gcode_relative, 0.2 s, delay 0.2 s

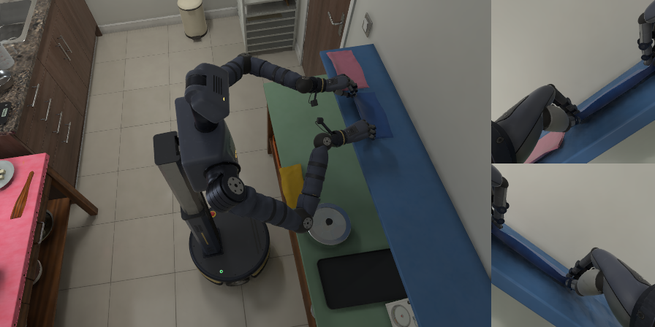R 677 -8 1250, 73 9 -68, 68 7 73, 0, tips 15 39 125, 21 53 126, 4 53 126, -13 47 122, -27 49 109. L 685 195 1250, 72 -15 -68, -67 13 -73, 0, tips 15 -38 126, 21 -53 126, 4 -52 126, -13 -47 122, -28 -49 109. Base. Camera 100 -701 2378, 5 50 -86, 98 -19 -6

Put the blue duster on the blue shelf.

T1 G91 G1 X-0.6 Y0.1 Z0.5 A0.0 B0.0 C0.0 S32.3
T1 M100 (thumb) 0.1 -13.7 1.0
T1 M100 (index) -0.5 9.5 0.1
T1 M100 (middle) 0.7 7.2 0.6
T1 M100 (ring) 0.8 8.3 -0.8
T1 M100 (little) 1.5 7.1 -0.7
T2 G91 G1 X-0.7 Y0.1 Z0.3 A0.0 B0.0 C0.0 S31.7
T2 M100 (thumb) -0.8 13.5 1.1
T2 M100 (index) 0.4 -8.6 0.2
T2 M100 (middle) -0.1 -7.6 0.1
T2 M100 (ring) 0.8 -8.2 -1.1
T2 M100 (little) 0.7 -7.2 -0.7
